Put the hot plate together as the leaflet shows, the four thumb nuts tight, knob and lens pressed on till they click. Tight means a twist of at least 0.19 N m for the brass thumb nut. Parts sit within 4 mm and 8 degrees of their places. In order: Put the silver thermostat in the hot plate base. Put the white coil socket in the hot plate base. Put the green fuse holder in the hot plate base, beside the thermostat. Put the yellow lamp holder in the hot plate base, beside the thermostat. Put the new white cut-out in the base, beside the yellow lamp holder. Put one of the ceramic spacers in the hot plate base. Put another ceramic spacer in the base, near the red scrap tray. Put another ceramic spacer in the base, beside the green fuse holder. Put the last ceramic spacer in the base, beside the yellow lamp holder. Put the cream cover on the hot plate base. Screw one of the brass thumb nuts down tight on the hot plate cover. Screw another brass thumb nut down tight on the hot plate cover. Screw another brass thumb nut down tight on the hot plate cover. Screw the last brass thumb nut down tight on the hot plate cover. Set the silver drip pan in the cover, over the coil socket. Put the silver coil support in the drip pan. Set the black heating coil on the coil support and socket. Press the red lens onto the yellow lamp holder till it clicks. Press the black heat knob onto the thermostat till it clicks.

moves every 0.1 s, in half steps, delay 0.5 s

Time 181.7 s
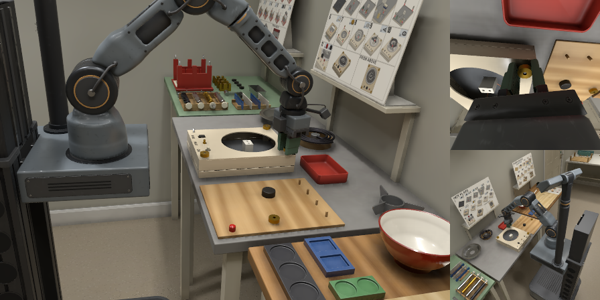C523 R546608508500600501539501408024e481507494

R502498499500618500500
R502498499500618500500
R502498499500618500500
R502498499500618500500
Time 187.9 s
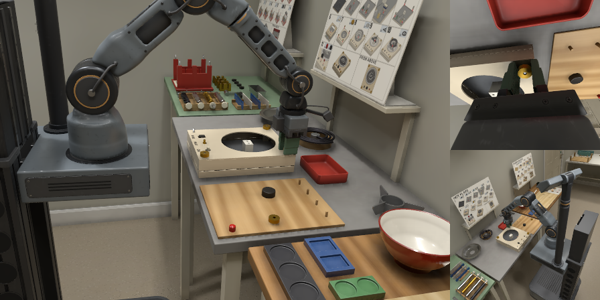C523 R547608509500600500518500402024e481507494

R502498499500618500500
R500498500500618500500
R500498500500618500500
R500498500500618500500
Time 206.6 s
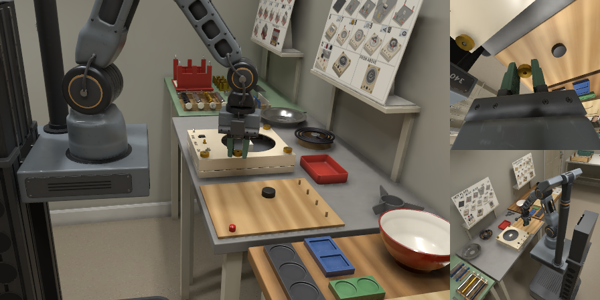C523 R509599481500600500600500496024e454488481

R454500588500398500500
R456500587501398502500
R453502587501398502500
R453502587501400502500
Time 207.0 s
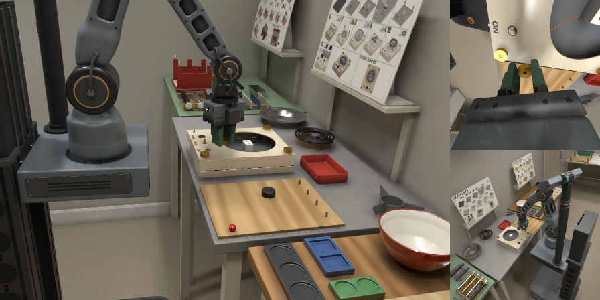C523 R500599499500600500576500565024e447486486

R453500587503408500500
R458500583503420500500
R467506565501446502500
R478512545501472502500
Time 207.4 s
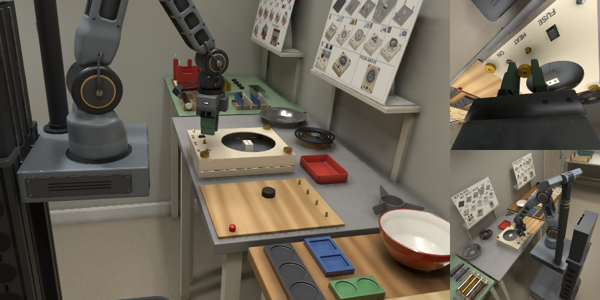C523 R490599517500600499512501599024e443485491

R489518522
R497518510
R501512502500500500500
hold
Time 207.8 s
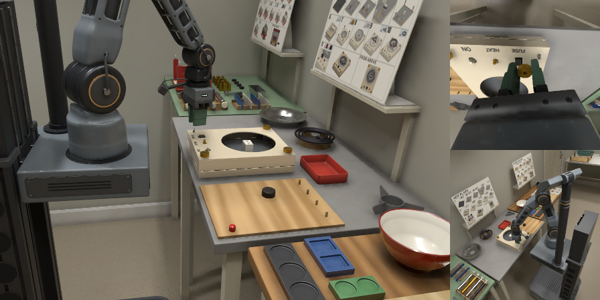C523 R481599535500600499451501587024e442486497

hold
hold
hold
R500506500
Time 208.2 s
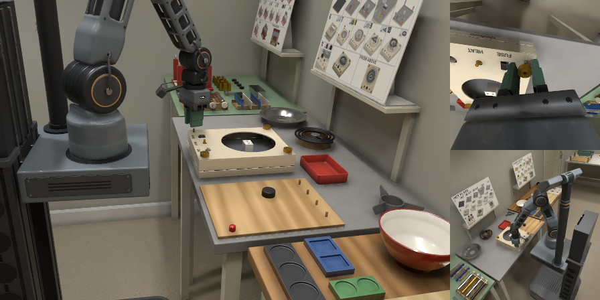C523 R479603539499600500445500583024e443487501

R500514503
R500516503
R500512500
R500508500
hold
R500500500
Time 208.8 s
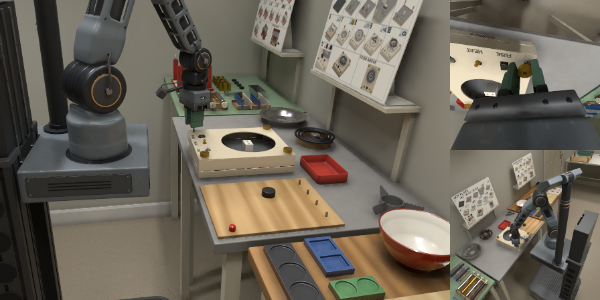C523 R479603539499600500445500583024e444487502

hold
hold
hold
R500506500
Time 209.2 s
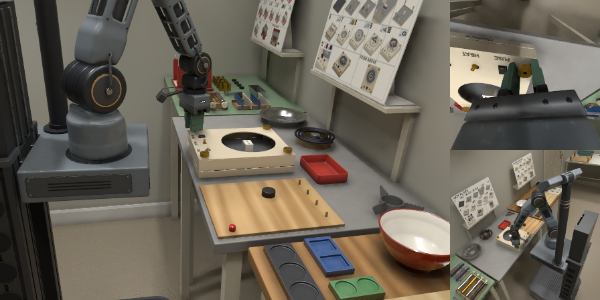C523 R479606539499600500445500583024e446488504

R500512500499508498500
R500510500499550498500
R500504500500594500500
R500504500500618500500
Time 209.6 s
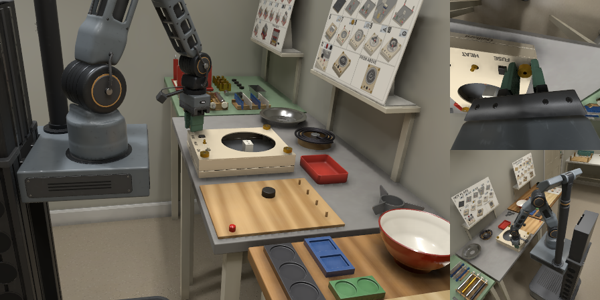C523 R479606539499600500445500583024e446488504

R500504500500624500500
R500504500500624500500
R500504500500624500500
R500504500500624500500
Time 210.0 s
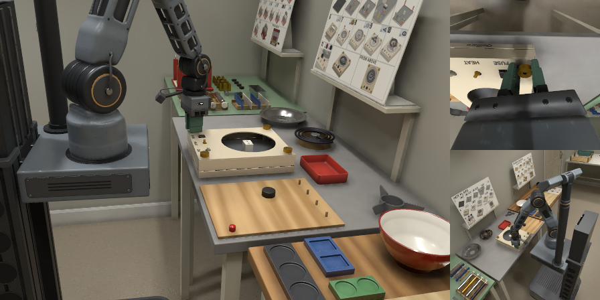C523 R479607539500600499466501594024e446489505

R500504500502626499500
R500504500502626499500
R500504500500624500500
R500504500501624502500
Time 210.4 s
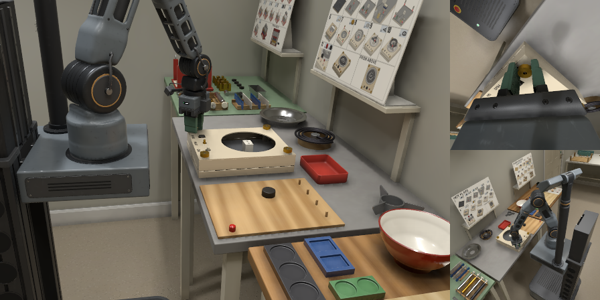C523 R479607539500600499551501586024e446489504

R500504500501624502500
R500504500500624500500
R500504500500624500500
R500504500501624502500
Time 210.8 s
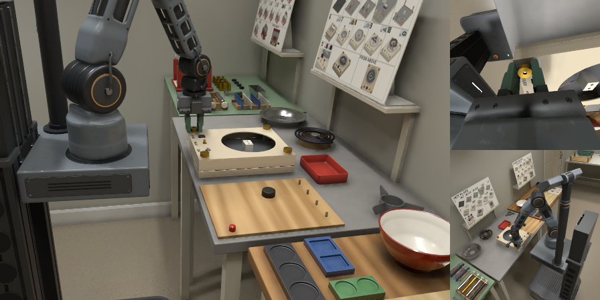C523 R479608539500600500599500514024e446489504

R500502500501624502500
R500502500500624500500
R500502500500624500500
R500502500500624500500
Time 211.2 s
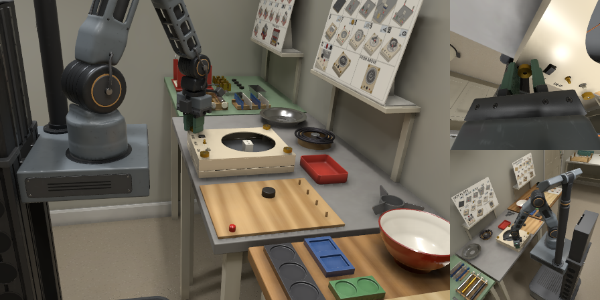C523 R479608539501600500573500432024e446489504

R500502500500626500500
R500502500500624500500
R500502500500624500500
R500502500500624500500
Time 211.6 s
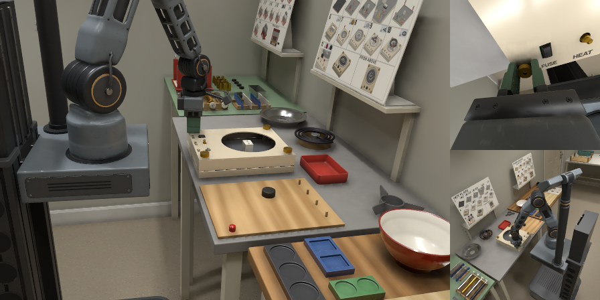C523 R479608539501600500492500400024e446489504

R500502500500624500500
R500502500500624500500
R500502500502616499500
R500502500502574499500
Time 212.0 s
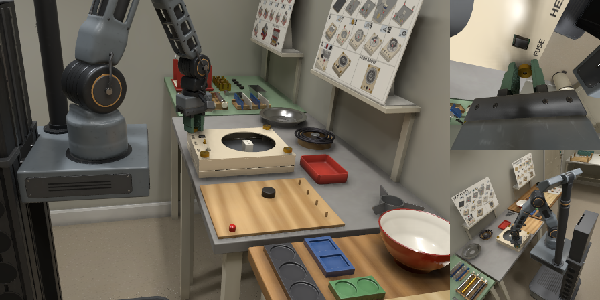C523 R479608539501600499417500444024e446489505

R500502500500530500500
hold
hold
R500502500500500500515
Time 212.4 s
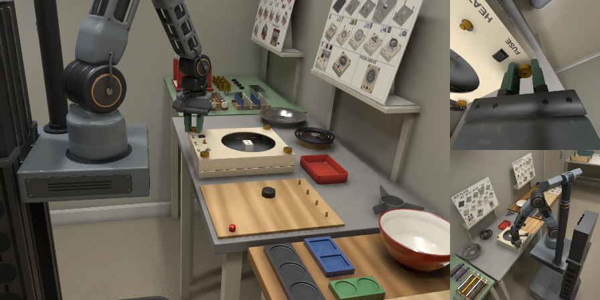C523 R479608539500600499404500529024e446489505

R500502500500500500507
hold
hold
hold
hold
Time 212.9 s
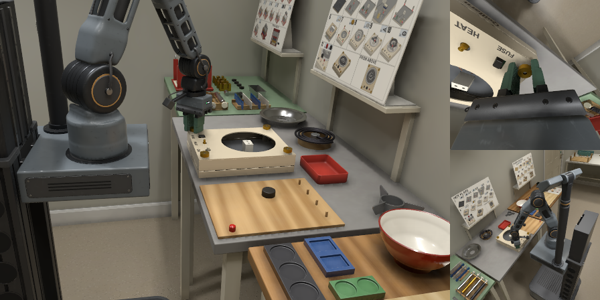C523 R479608539500600499413501550024e446489505

R500500500500492500500
R500500500500452500500
R500500500500408500500
R500500500500386500500
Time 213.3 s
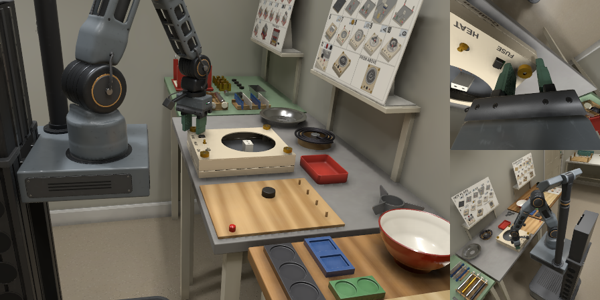C523 R479608539500600499413501550035e447489505

R500500500500384500500
R500500500500384500500
R500500500500382500500
R500500500500382500500
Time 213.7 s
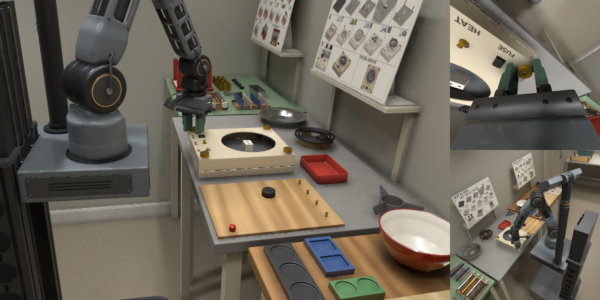C523 R479608539500600499407501538031e447489505

R502500499500382500500
R502500499500382500500
R499500498500382500500
R499500498500382500500
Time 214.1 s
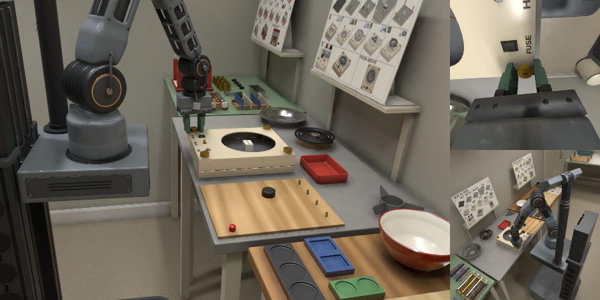C523 R479608539501600500410500457031e446489505

R500500500500384500500
R500500500500384500500
R500500500500382500500
R500500500499382498500
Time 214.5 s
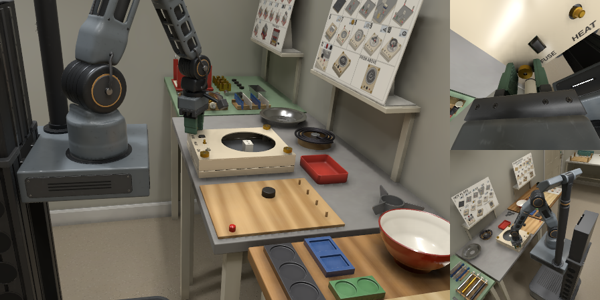C523 R479608539501600500474500403031e446489505

R500500500499382498500
R500500500500382500500
R500500500500382500500
R500500500500382500500
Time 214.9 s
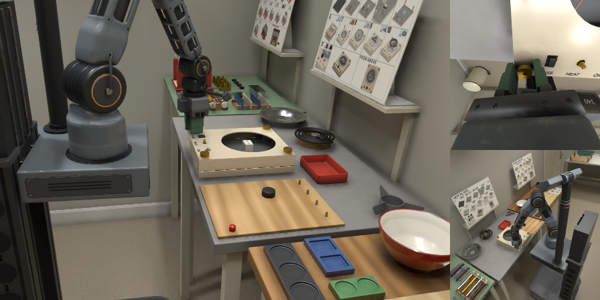C523 R479608539500600501556501417031e446489504

R500500500500382500500
R500500500500384500500
R502500499500390500469
R500500500500430500500
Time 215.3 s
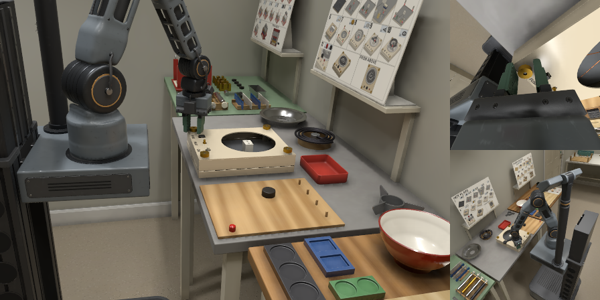C523 R479608539500600500599500488031e447489505

R500500500500474500500
hold
hold
hold
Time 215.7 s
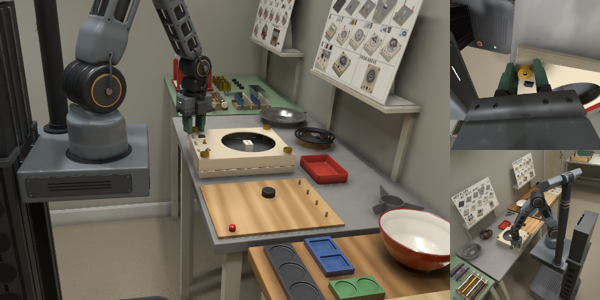C523 R479608539499600500574500567031e447489505

R500500500500508500500
R500500500500548500500
R500500500500590500500
R500498500500612500500
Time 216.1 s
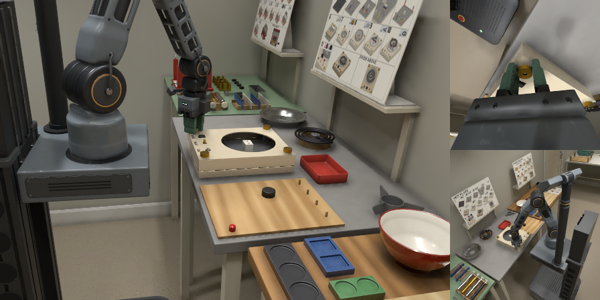C523 R479608539499600500550500587025e447489505

R500498500500616500500
R500498500500618500500
R500498500500618500500
R500498500500618500500
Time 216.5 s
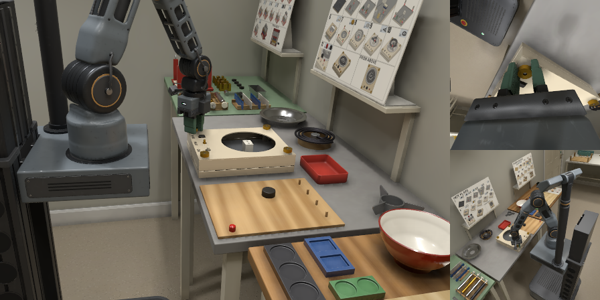C523 R479608539499600500561500579024e447489505

R500498500500618500500
R500498500500618500500
R500498500500618500500
R500498500500618500500
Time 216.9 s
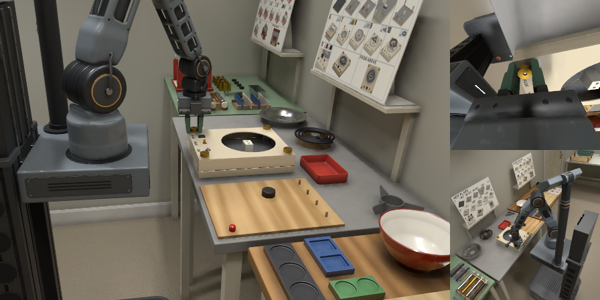C523 R479608539500600500600500508024e447489505

R500498500500618500500
R500498500500618500500
R500498500500618500500
R500498500500616500500
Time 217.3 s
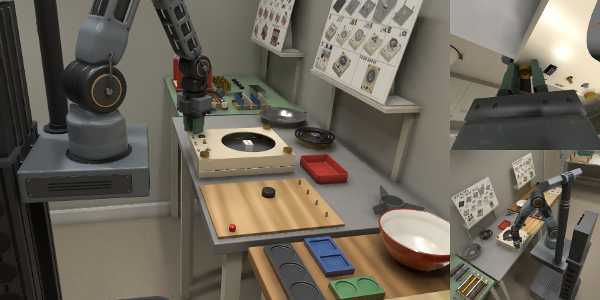C523 R479608539500600500571500430024e447489505

R500498500500616500500
R500498500500618500500
R500498500500618500500
R500498500502618499500
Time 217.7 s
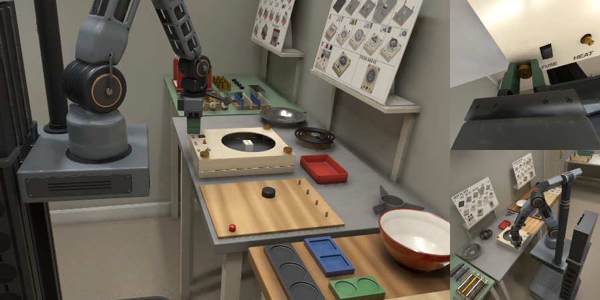C523 R479608539501600500493500400024e446489505

R500498500502618499500
R500498500500618500500
R500498500500610500500
R500498500500570500500
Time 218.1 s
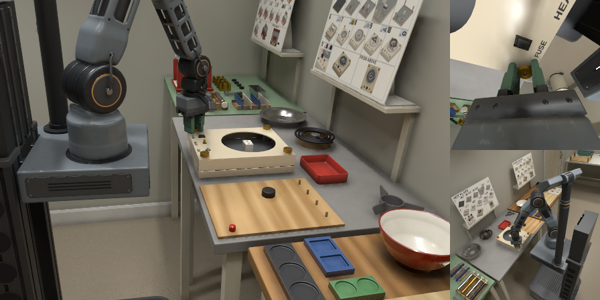C523 R479608539500600499420500439024e447489505

R500498500500528500500
hold
hold
hold
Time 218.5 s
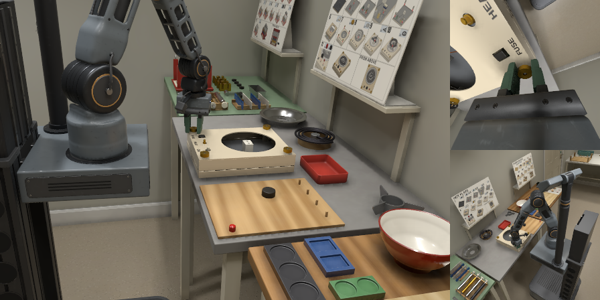C523 R479608539500600499402500521024e447489505

hold
R500496500
hold
hold
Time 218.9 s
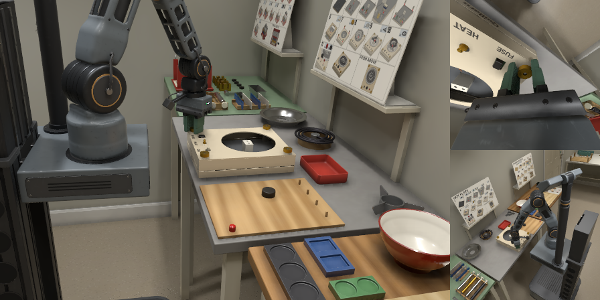C523 R479608539500600499414501550024e447489505

R500496500500500500515
R500496500500500500507
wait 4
R500500500500474500500
R500500500500428500500
R500500500500394500500
R500500500500384500500
R500500500500382500500
